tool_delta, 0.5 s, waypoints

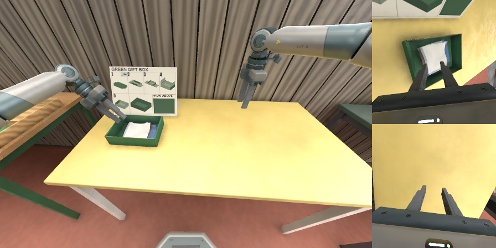R 279 327 527, 0 100 0, 0 0 -100, 49. L -337 401 495, 55 83 -4, 83 -56 -6, 39. Base. Head 0 41. Camera 509, 0 66 75, 100 0 0

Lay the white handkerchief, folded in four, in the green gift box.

R500500500500500500500 L500518469524500500512 B500500500 E499500
